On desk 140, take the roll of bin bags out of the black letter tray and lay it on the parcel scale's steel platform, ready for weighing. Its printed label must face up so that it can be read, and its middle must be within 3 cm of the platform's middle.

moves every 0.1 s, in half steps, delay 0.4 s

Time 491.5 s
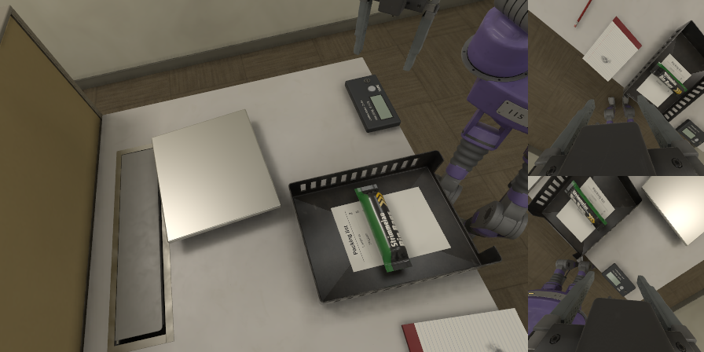C560 R544599362500600500417500556080e639521402 L590605269500600500417500556080e674531330

hold
R499504491500498500500
R501508477499492502500
R502518453497484503500
R504532432495478502500
R506542418495472502500
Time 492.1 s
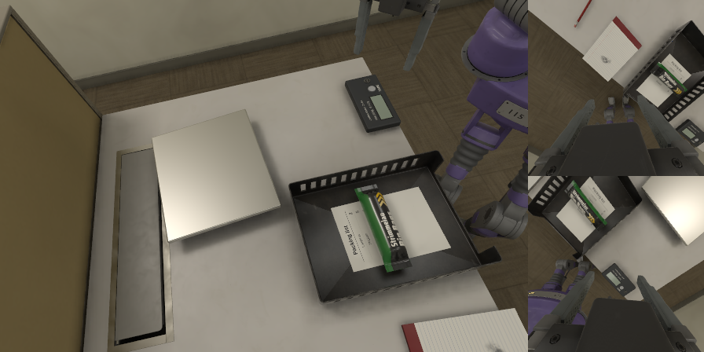C560 R544599362500600500417500556080e639521402 L590605269500600500417500556080e674531330

R505548411495470502500
R505556411493468501500
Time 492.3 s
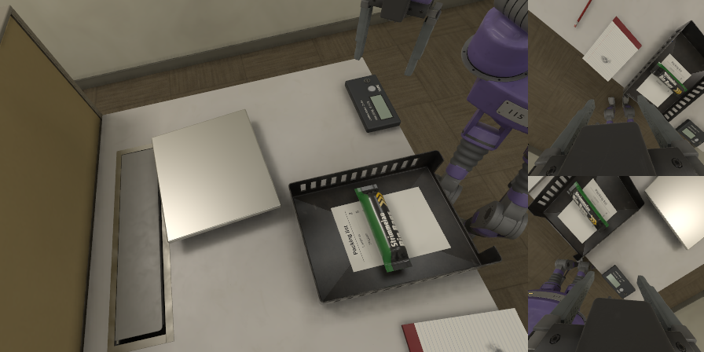C560 R544600359499600499415500553080e638521402 L590605269500600500417500556080e674531330

R504560413491468501500
R504564417491468501500
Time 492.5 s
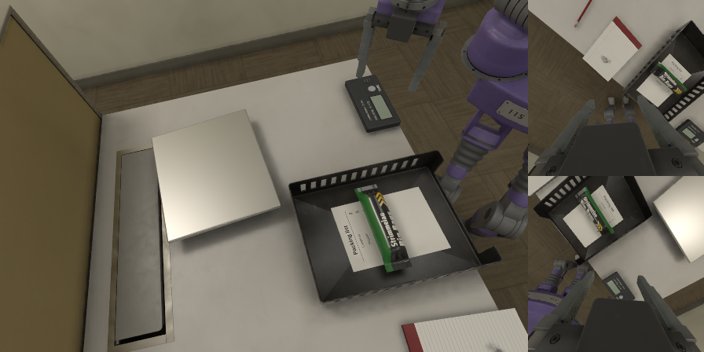C560 R544604351498600497411500545080e636521402 L590605269500600500417500556080e674531330

R505568420493468501500
R506574424493468501500
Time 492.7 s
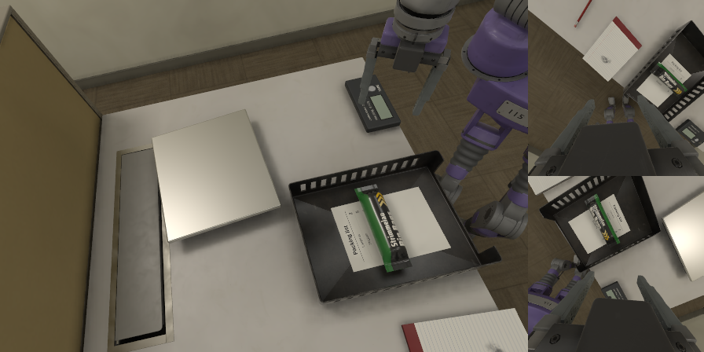C560 R545610341498600495406500534080e631521400 L590605269500600500417500556080e674531330

R505578431491468501500
R504580443491470501500
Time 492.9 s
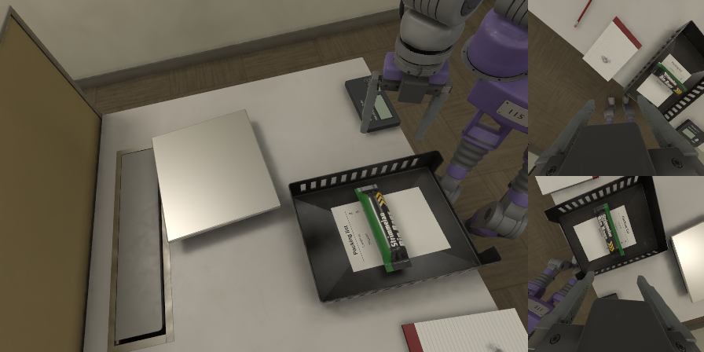C560 R545617331499600492402500522080e626521397 L590605269500600500417500556080e674531330

R506580455494472500500
R504568469494476500500
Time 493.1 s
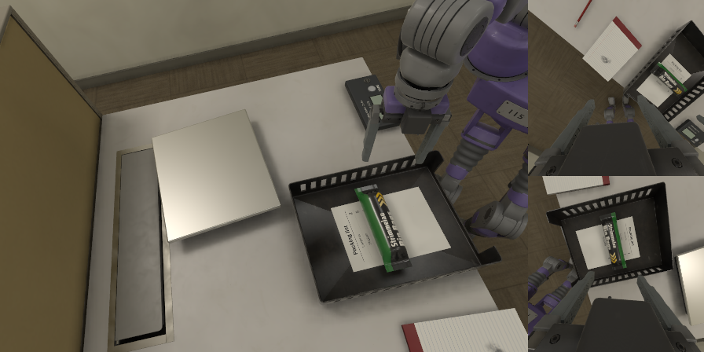C560 R546625323499599490400500510080e620522392 L590605269500600500417500556080e674531330

R502550484496484498500
R500528494498492499500
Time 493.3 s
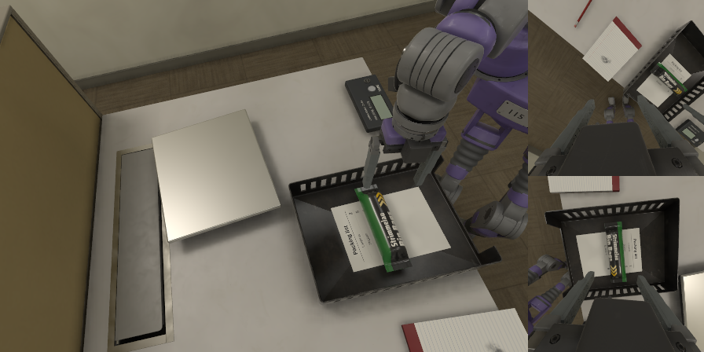C560 R546634316500599486400500498080e615524387 L590605269500600500417500556080e674531330

R501510498
hold
